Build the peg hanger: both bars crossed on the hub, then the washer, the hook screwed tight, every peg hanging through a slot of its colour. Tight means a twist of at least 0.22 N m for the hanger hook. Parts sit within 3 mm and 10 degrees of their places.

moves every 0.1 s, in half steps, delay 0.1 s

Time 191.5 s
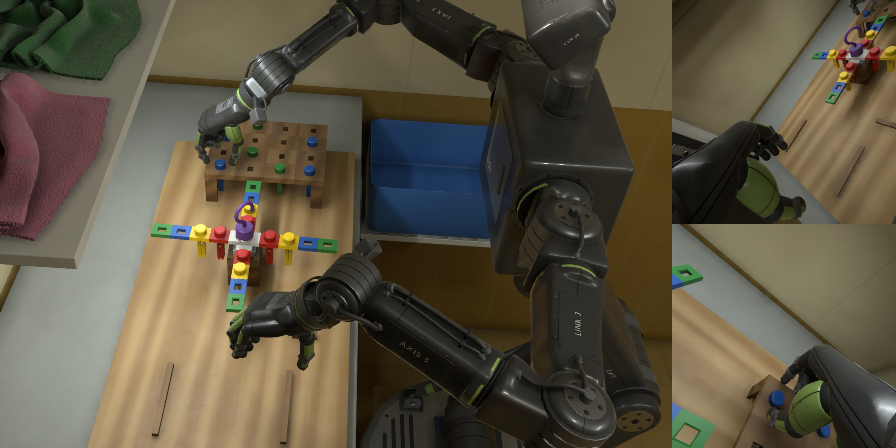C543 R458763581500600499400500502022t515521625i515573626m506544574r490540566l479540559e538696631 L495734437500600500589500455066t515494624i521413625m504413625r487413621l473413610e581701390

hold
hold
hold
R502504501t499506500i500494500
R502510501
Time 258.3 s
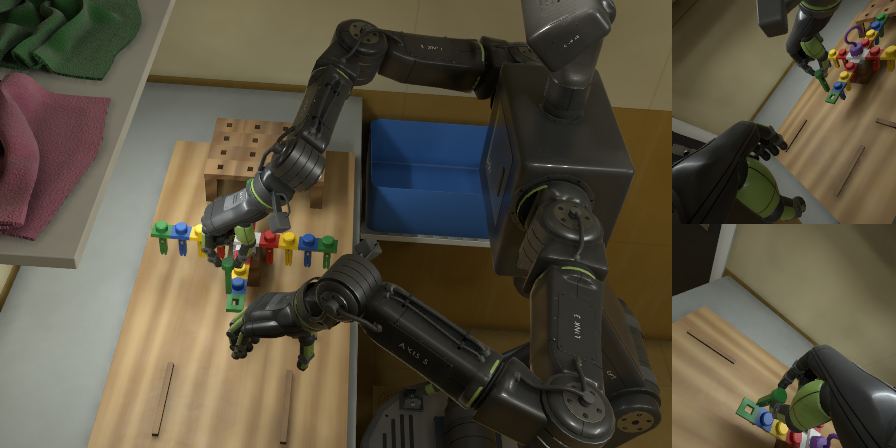C543 R473742488500600500400500502008t515530624i516562625m507545563r490543556l478542551e521688562 L495734437500600500589500455066t515494624i521413625m504413625r487413621l473413610e581702390

R506500497
hold
hold
hold
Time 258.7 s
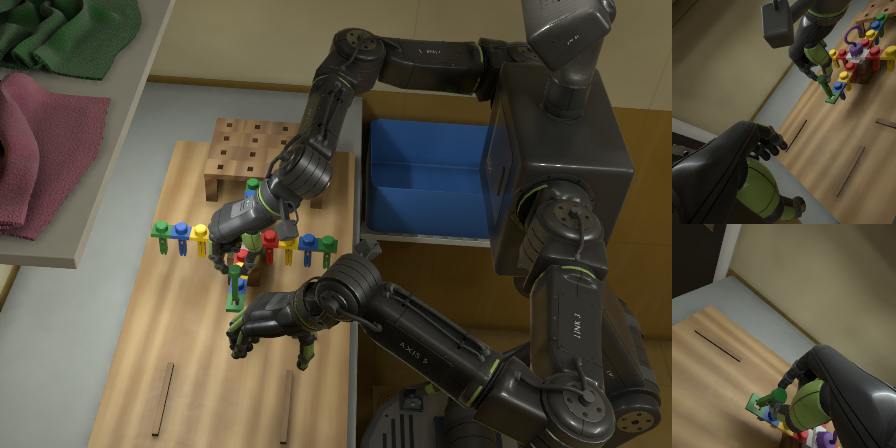C543 R475743486500600500400500501008t515530624i516562625m507545563r490543556l478542551e521691561 L495734437500600500589500455066t515494624i521413625m504413625r487413621l473413610e581701390

hold
R502498504
R503498506
hold
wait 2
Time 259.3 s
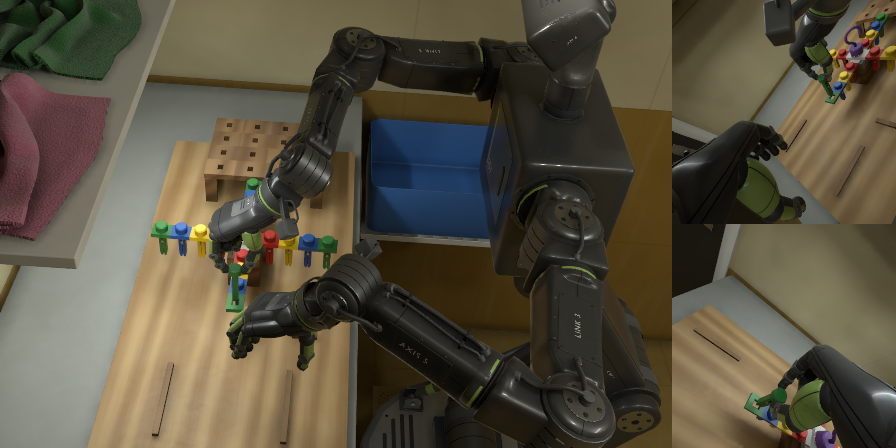C543 R475743487500600500400500501008t515530624i516562625m507545563r490543556l478542551e521690562 L495734437500600500589500455066t515494624i521413625m504413625r487413621l473413610e581701390

hold
R503502499
R504506500e499516495
R503508502e498522496
R501508505e497522501
R500508504
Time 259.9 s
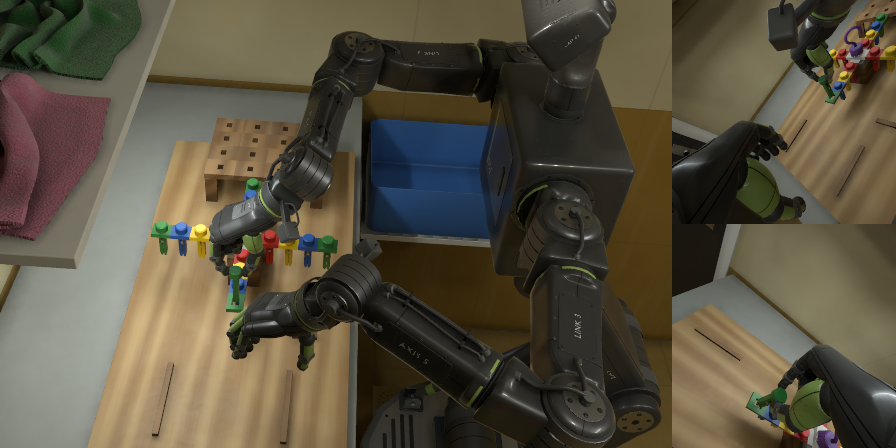C543 R475745487500600500400500501008t515530624i516562625m507545563r490543556l478542551e520693561 L495734437500600500589500455066t515494624i521413625m504413625r487413621l473413610e581702390

R501508503
R502506504
R503504502
R503504502
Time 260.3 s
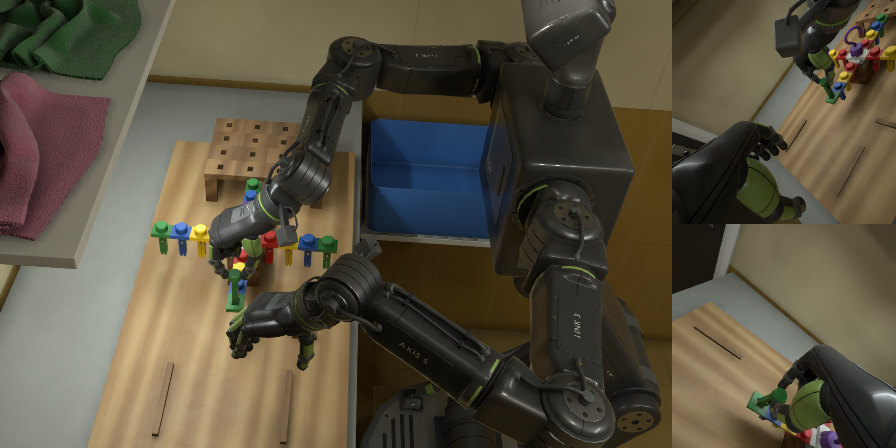C543 R475747487500600500400500501008t515530624i516562625m507545563r490543556l478542551e520695562 L495734437500600500589500455066t515494624i521413625m504413625r487413621l473413610e581701390

hold
hold
R502512501e500522500
R502528501e499538495
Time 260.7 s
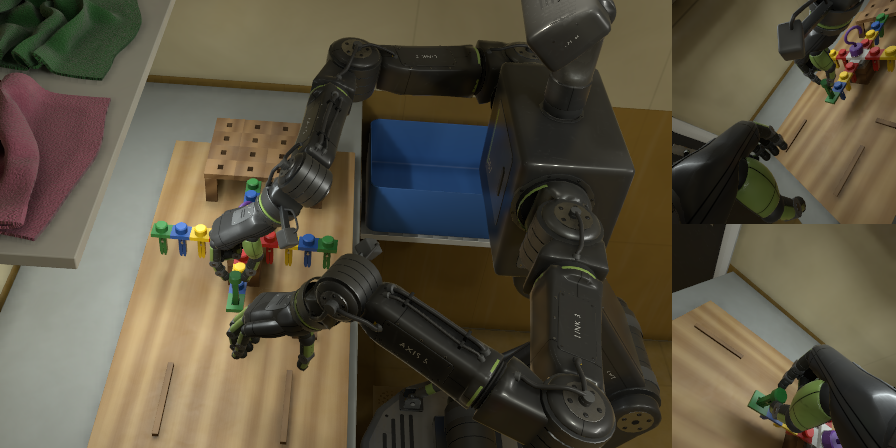C543 R475748487500600500400500501008t515530624i516562625m507545563r490543556l478542551e520697562 L495734437500600500589500455066t515494624i521413625m504413625r487413621l473413610e581701390

R502544501e500542500
R502548501
R502540501
R503530502e502530497
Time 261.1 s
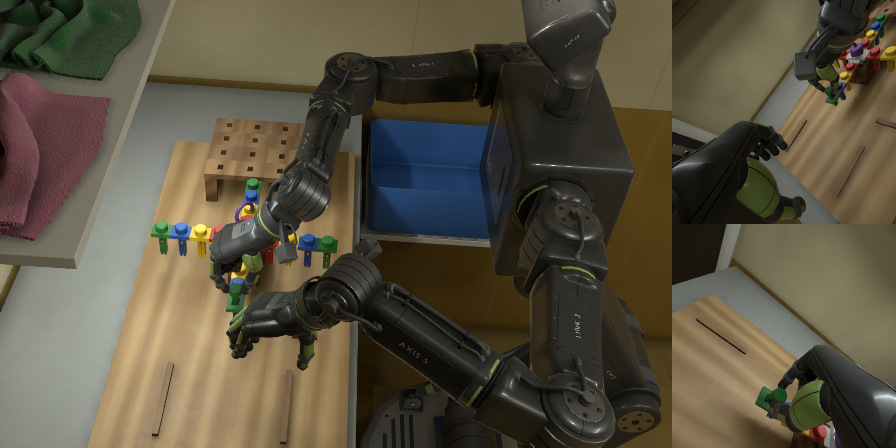C543 R475756487500600500400500502008t515530624i516562625m507545563r490543556l478542551e520703562 L495734437500600500589500455066t515494624i521413625m504413625r487413621l473413610e581701390

R503512502
hold
hold
hold
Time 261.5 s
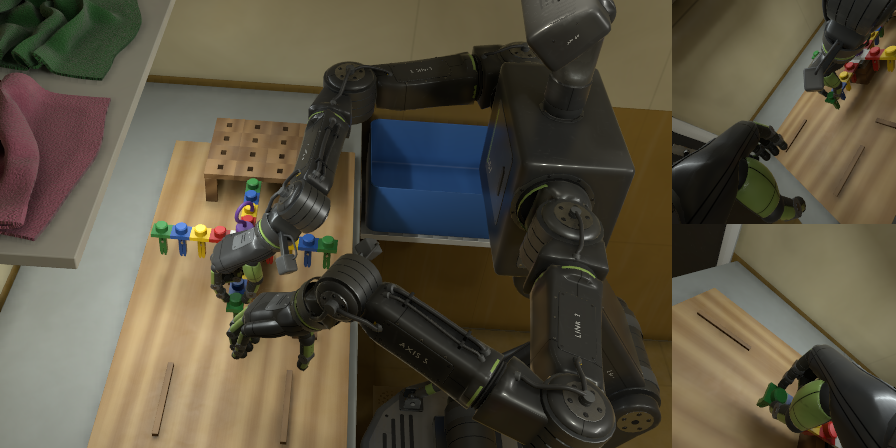C543 R475761487500600501400500502008t515530624i516562625m507545563r490543556l478542551e520707561 L495734437500600500589500455066t515494624i521413625m504413625r487413621l473413610e581701390

Rt501507498i501494498
R501496503t499500500i500499500
R501494503t500498500i500502500
R502490504t500496500i500504500
R504480509t501490500i500510500m500500502r500499502l500499501
R504466516t500479500i500522500m500499507r501497503l501498505
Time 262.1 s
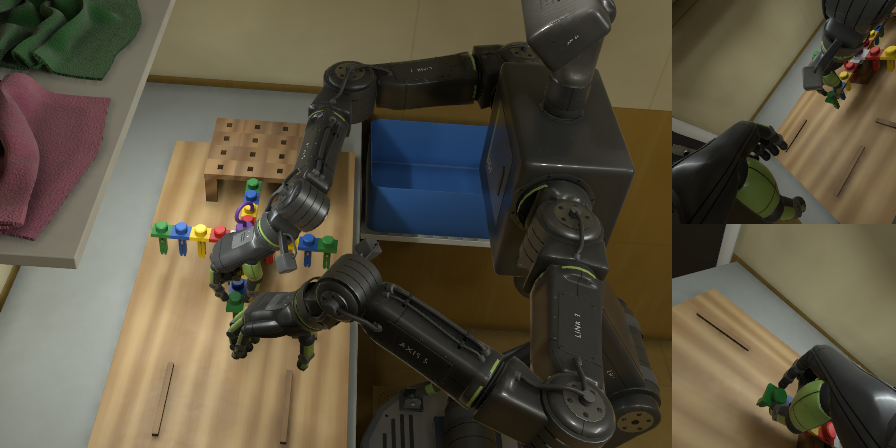C543 R475760487500600500400500502012t515528625i516564626m507545563r490543556l478542551e520707562 L495734437500600500589500455066t515494624i521413625m504413625r487413621l473413610e581701390

R506446529t500478500i500523500m499499508r500498506l500499503
R507428543m499499508r500499504l501499506
R510422559i500506499r500500503l501499504e496456555
R512428571t500498500m500500503r500500502e499456566
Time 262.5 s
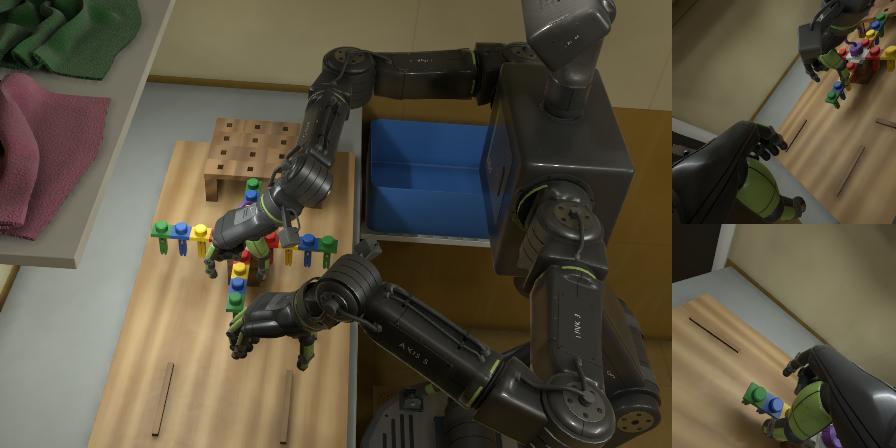C543 R476747494500600500400500501046t515505625i516589626m506544572r490540561l478540556e518699572 L495734437500600500589500455066t515494624i521413625m504413625r487413621l473413610e581701390

R516442585i499500500m500500502r500500502l500500502
R516456597r500500502l500500502
R516470604r500500502
R519480608r500500502
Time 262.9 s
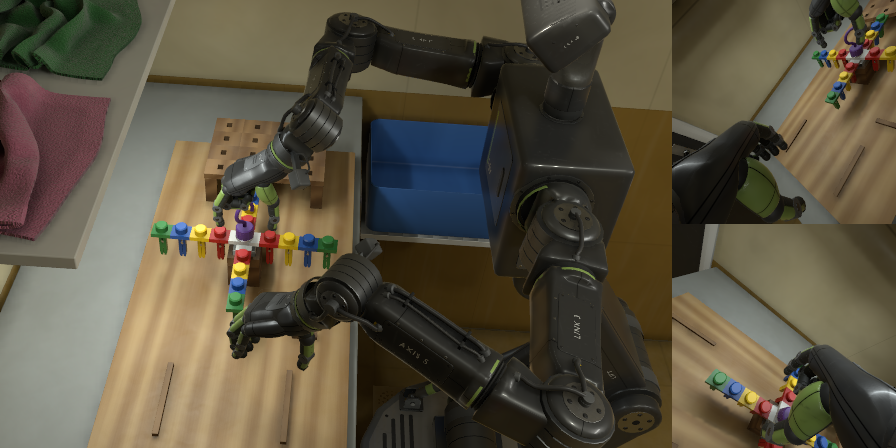C543 R478736513500600500400500501047t515504625i515589625m506544574r490540564l478539559e520695591 L495734437500600500589500455066t515494624i521413625m504413625r487413621l473413610e581702390

R519484608r500500502e527494598
R519484608e534496598
R519482608e542496596
R518484609
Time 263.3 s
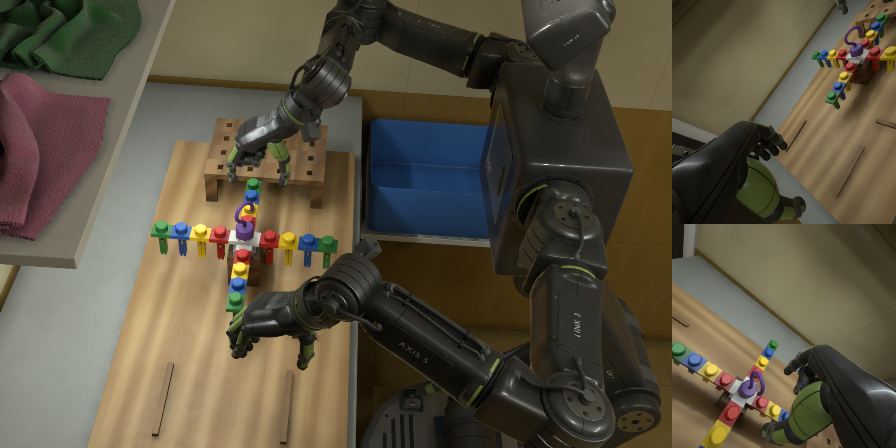C543 R482733534499600500400499501047t515504625i515589625m506544574r490540566l479539560e524694608 L495734437500600500589500455066t515494624i521413625m504413625r487413621l473413610e581701390

R516480608
R516480608
R514480607
R515482606
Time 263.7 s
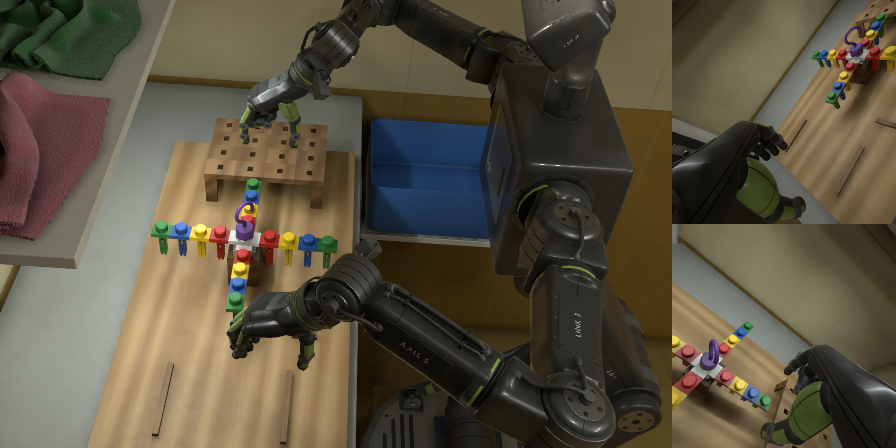C543 R485728560499600500400499501047t515504625i515589625m506544574r490540566l479539560e540695632 L495734437500600500589500455066t515494624i521413625m504413625r487413621l473413610e581702390

R515482603e572502564
R515484594e567502552
R510486570e551502536
R506490545
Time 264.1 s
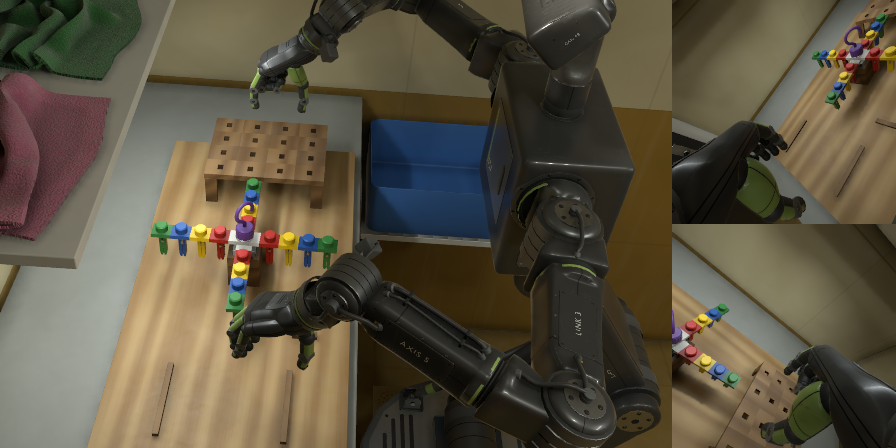C543 R488725581499600500400499501047t515504625i515589625m506544574r490540566l479539560e554696644 L495734437500600500589500455066t515494624i521413625m504413625r487413621l473413610e581701390

R503494523
hold
hold
hold
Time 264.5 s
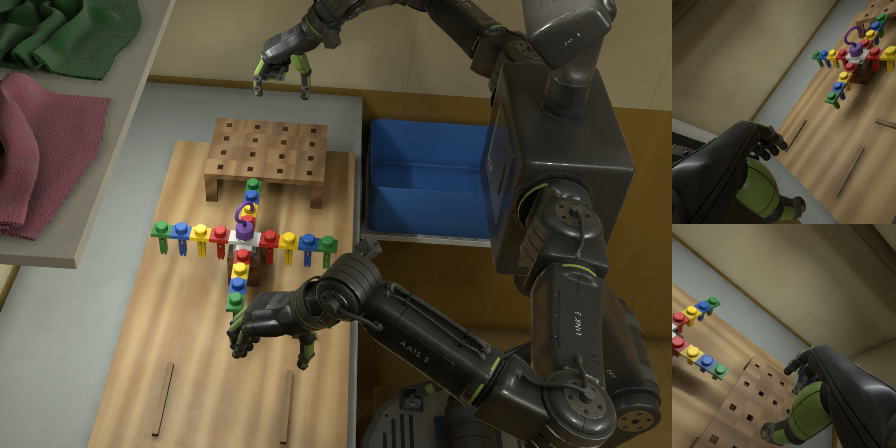C543 R488724585500600500400500501047t515504625i515589625m506544574r490540566l479539560e556696646 L495734437500600500589500455066t515494624i521413625m504413625r487413621l473413610e581701390

hold
hold
R503498499
hold
R503498499
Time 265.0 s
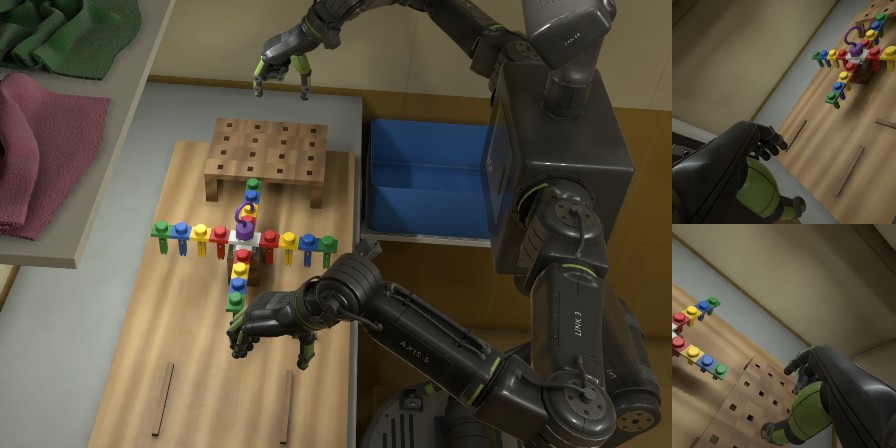C543 R488724585500600500400500501047t515504625i515589625m506544574r490540566l479539560e556696645 L495734437500600500589500455066t515494624i521413625m504413625r487413621l473413610e581701390

hold
hold
hold
hold
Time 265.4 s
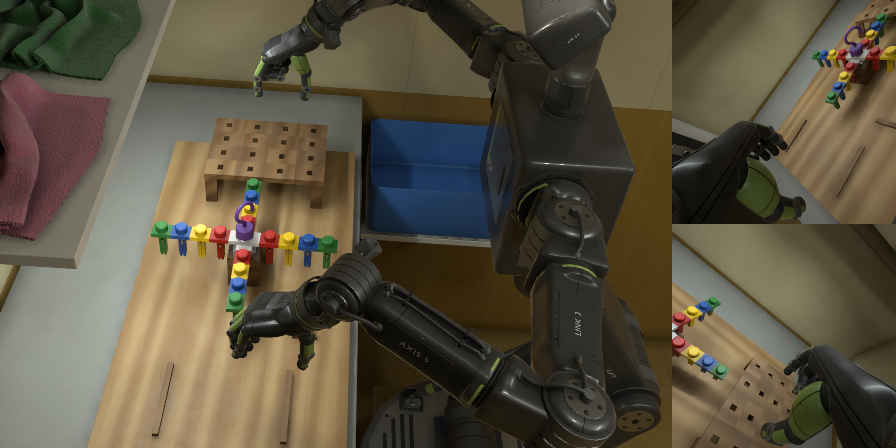C543 R488724585500600500400500501047t515504625i515589625m506544574r490540566l479539560e556696645 L495734437500600500589500455066t515494624i521413625m504413625r487413621l473413610e581701390

hold
hold
hold
hold
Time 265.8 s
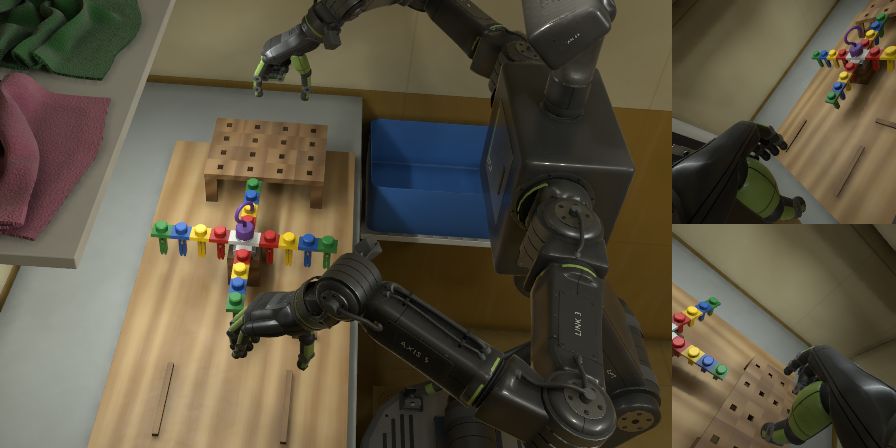C543 R488724585500600500400500501047t515504625i515589625m506544574r490540566l479539560e556696645 L495734437500600500589500455066t515494624i521413625m504413625r487413621l473413610e581701390

done
